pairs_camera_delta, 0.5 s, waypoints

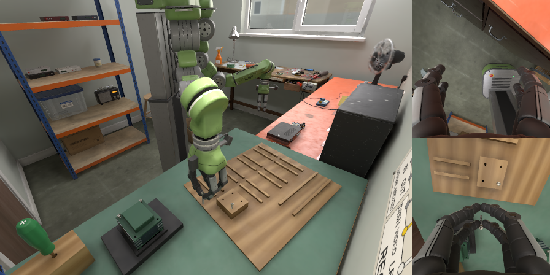R 5 140 521, 3 84 54, 72 35 -59, 0, tips 19 -8 146, 18 5 146, -18 7 147, -18 -9 147. L 380 -223 1325, 3 84 54, -21 53 -82, 126, tips 18 74 147, 18 -74 147, -18 -74 147, -18 74 147. Base. Camera 1378, -3 -84 -54

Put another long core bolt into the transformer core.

R: position x=-94 y=+15 z=-47 rotation rx=+1.2 ry=+32.9 rz=+20.8 thumb thumb_x=+0 thumb_y=+2 thumb_z=-1 index index_x=+0 index_y=-4 index_z=-2 middle middle_x=+0 middle_y=-7 middle_z=-3 ring ring_x=+0 ring_y=+5 ring_z=-2 | L: position x=+0 y=+0 z=+0 | base forward=+0 left=+0 turn_left=+0.0
